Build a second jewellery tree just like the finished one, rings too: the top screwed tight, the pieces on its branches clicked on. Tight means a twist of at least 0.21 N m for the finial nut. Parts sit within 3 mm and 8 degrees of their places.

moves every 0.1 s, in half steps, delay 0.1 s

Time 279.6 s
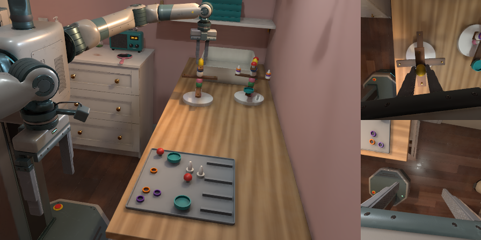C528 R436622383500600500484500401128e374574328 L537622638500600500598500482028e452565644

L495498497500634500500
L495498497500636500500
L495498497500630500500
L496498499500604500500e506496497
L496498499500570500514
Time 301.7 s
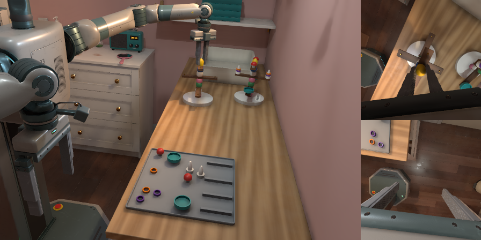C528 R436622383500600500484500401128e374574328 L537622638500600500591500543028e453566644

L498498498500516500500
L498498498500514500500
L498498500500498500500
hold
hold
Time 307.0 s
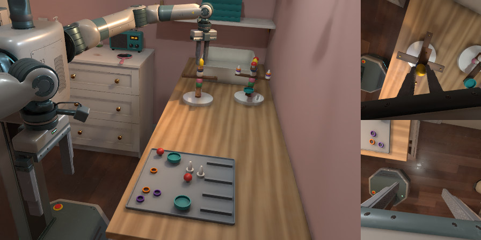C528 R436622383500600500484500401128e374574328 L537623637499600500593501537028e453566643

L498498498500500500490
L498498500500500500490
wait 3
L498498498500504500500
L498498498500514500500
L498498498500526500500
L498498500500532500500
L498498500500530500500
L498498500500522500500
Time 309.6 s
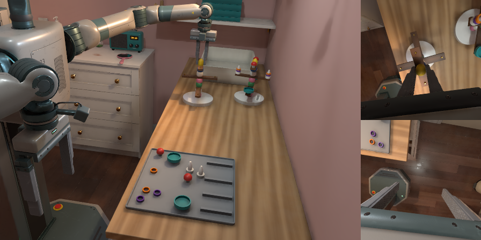C528 R436622383500600500484500401128e374574328 L537623637500600500597500476028e453567643

L498498500500516500500
L498498500500514500500
L498498500500514500500
L498498500500514500500
L498498498500514498500
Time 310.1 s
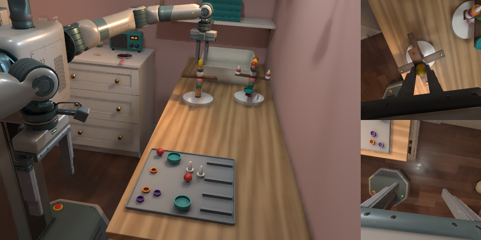C528 R436622383500600500484500401128e374574328 L537623638499600500593500464028e453567643

L498498498500514498500
L498498498500516500500
L498498500500522500500
L498498500500520500500
L498498500500516500500
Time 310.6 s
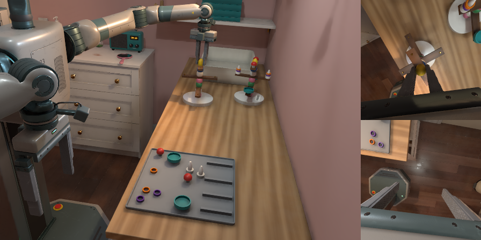C528 R436622383500600500484500401128e374574328 L537623637500600500588500453028e453567644

hold
L498498498500504500500
hold
hold
Re502500498 L498498498500502500515e510540496
Le513554496
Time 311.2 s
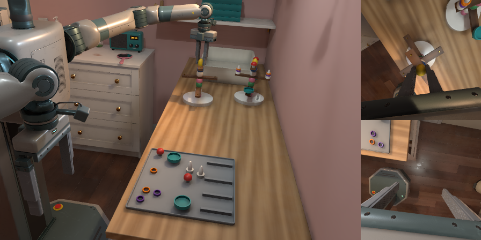C528 R436622383500600500484500401128e374574328 L537623638500600500587500450028e453568643

Le513560496
hold
hold
hold
hold
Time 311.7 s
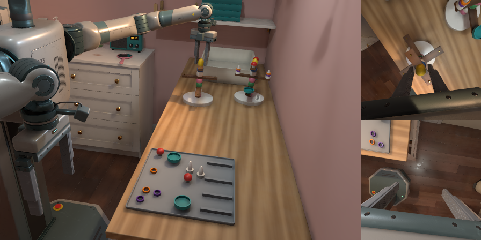C528 R436622383500600500484500401128e374573328 L537623637500600499586500450043e455576643

hold
L498480500
L497464494
L493458473
L486468443
L478486408
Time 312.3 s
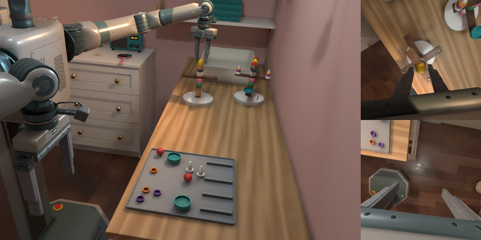C528 R436622383500600500484500401128e374573328 L537619636499600499586500450043e455574643

L472502383
L468516368
L467524362500500500523
L466530360
Re502500502 L468532359e527510481
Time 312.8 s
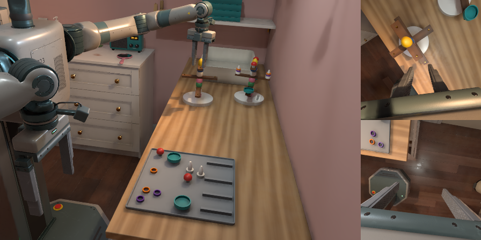C528 R436622383500600500484500401128e374573328 L531620610500600501586500450065e457577642

L468534359e533510476
L469534361e541510469
L469536361e545514464
L469538361e552518457
L469540361e555518452
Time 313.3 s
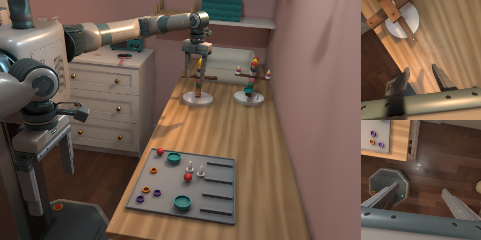C528 R436622383500600500484500401128e374574328 L525627581500600501586500450066e465579636

L469540363e556518448
L467542364
L469542365
L469542365
L469542365
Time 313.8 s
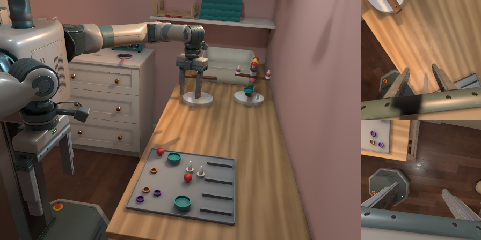C528 R436622382500600500484500401128e374573328 L519636552500600501586500450066e478583622

L469542365
L469544365
L468546368e558526399
L468546368
L470546367
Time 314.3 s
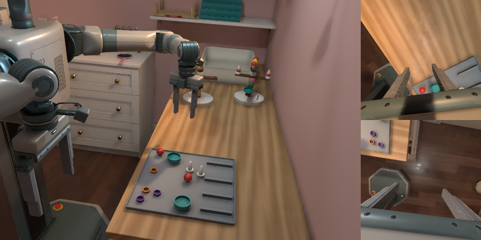C528 R436622382500600500484500401128e374573328 L513646524500600501586501450066e491589602

L470548369
L470550371
L472550379
L477544402
L482536430
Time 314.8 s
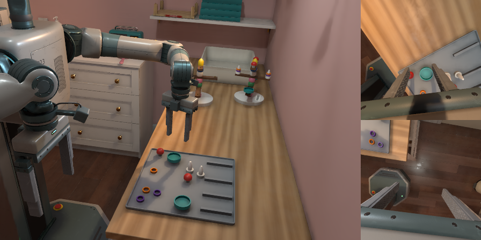C528 R436622382500600500484500401128e374574328 L507656496499600501586501450066e498596578

L490522463
hold
hold
hold
hold
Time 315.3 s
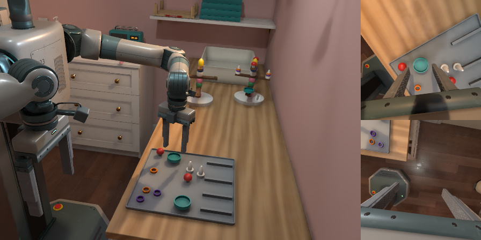C528 R436622382500600500484500401128e374573328 L505660489500600500586500450066e499598574

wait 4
L499512504
L499526504500500498500
L497544505
L496554503
L498550502
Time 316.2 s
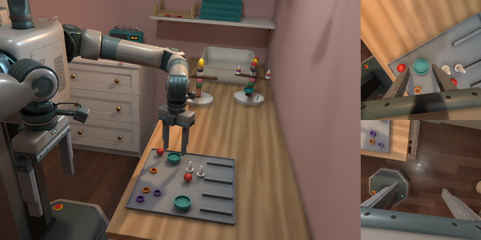C528 R436622382500600500484500401128e374574328 L505665490500600500586500449066e498602574

L498540502
L498522502
L498510502
hold
L498500502500500500472
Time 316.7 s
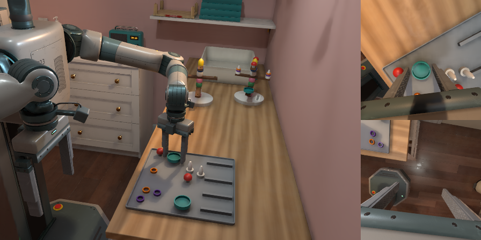C528 R436622382500600500484500401128e374574328 L505672490501600500586500450066e497605574

hold
hold
hold
L498494502
L498476502
L499454506
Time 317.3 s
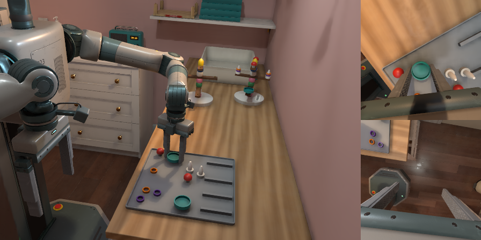C528 R436622382500600500484500401128e374574328 L505672490500600500586500450052e497604574

L504428526500498500500
L509410551
L514404581500496500500
L516404597500496500500
L518412608500494500500
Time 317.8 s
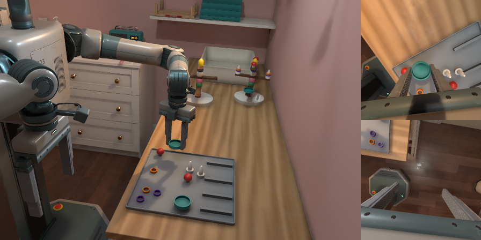C528 R436622382500600500484500401128e374574328 L507656499501600500587499451052e497594585

L521418614
L522424618500494502500
L520428620
L520430620500494502500
L521432622502494500500e451458591
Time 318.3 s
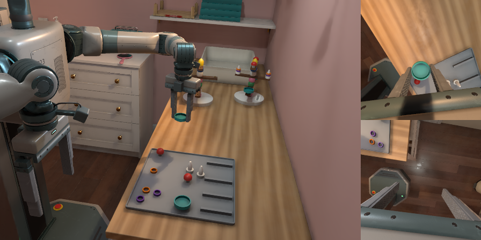C528 R436622382500600500484500401128e374574328 L512640522500600499589499454052e489585606

L523434624e448460586
L523438626502494500500e445462582
L523440626e446474574
L524442628500494500500e443474568
L522444628500494500500e442474565
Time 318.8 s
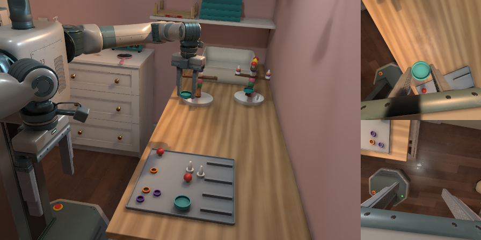C528 R436622382500600500484500401128e374574328 L517626548500600500591499457052e477578623

L522446630502494500500e441462561
L522448630502494500500e441464557
L524450630502494500500
L524456630
L524456630502494500500
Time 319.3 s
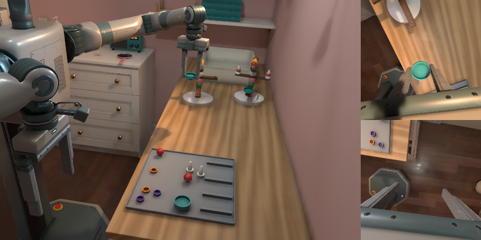C528 R436622383500600500484500401128e374574328 L522616576500600500592500461052e464572636

L524458632502494500500
L525462634502494500500
L525466634502494500500
L523470636502494498500
L525472636502494498500e480488514
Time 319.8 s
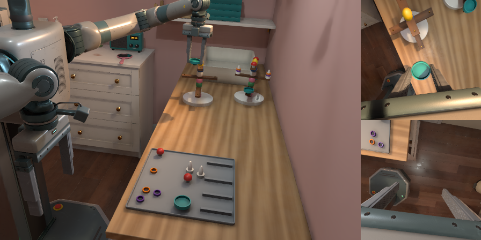C528 R436622383500600500484500401128e374574328 L528608603500600500594500465052e457571641

L523478636502494498500e482486511
L525484636502494500500
L525490638502494500500
L525500638502494500500
L525510636504494497500
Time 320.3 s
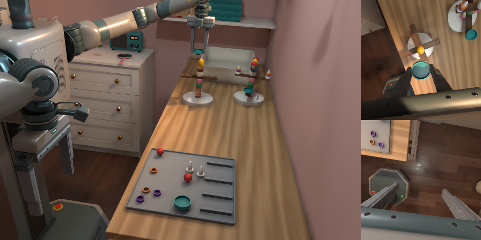C528 R436622383500600500484500401128e374574328 L533604632500600499595500469052e455568642

L524526632504494497500
L523544626504494497500
L521568612
L520592594504496499500
L513610565
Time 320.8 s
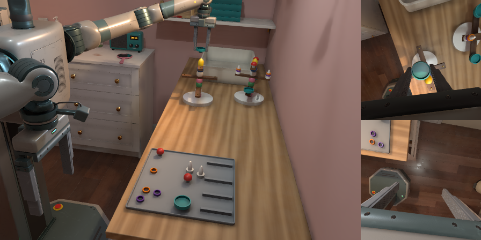C528 R436622383500600500484500401128e374574328 L537611657500600498596499473052e458569640

L509616539504498499500
L503602518
L501576506
L500542500
L498518498
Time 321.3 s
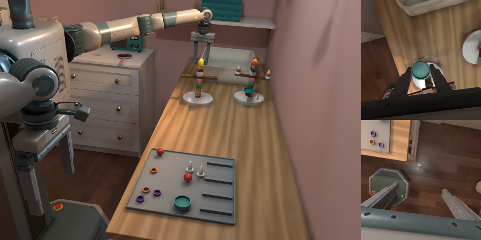C528 R436622383500600500484500401128e374574328 L539634666500600500597500474052e459577640

hold
hold
hold
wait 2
L497496496
hold
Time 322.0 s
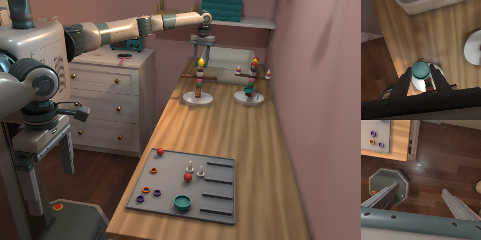C528 R436622383500600500484500401128e374574328 L539635666500600500597500474052e458578641

L497496496
hold
hold
L500514498
L499532496
L499552496
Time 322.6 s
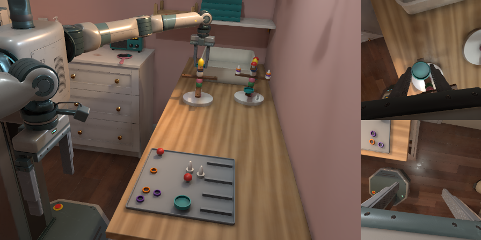C528 R436622383500600500484500401128e374574328 L540637665500600500597500474052e458578641

L500562498
L500562498
L498554498
L498538498
L498524498
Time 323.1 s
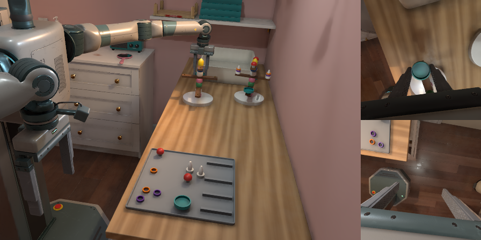C528 R436622383500600500484500401128e374574328 L540649665500600500597500474052e458582641

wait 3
L498502500
hold
L498504500
hold
L498504498
hold
L496502501
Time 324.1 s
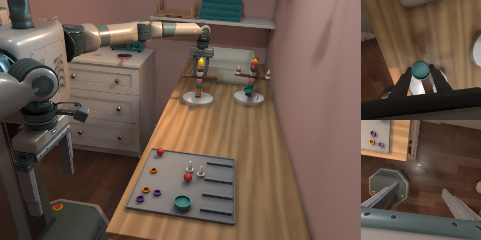C528 R436622383500600500484500401128e374574328 L540651665500600500597500474052e458584641

L496504501498500500500
L498504502
hold
L500504500
hold
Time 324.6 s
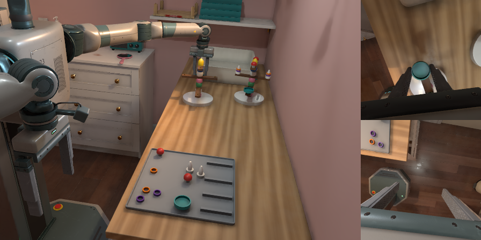C528 R436622382500600500484500401128e374574328 L540651665500600499597499474052e458584640

L500504498
hold
L499504496
hold
L495502497
L495504497
L493504497
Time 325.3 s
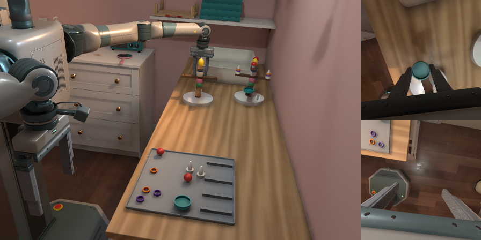C528 R436622383500600500484500401128e374574328 L540651665501600500597500474052e458584641

hold
L494502499
L492504501
L494504503
hold
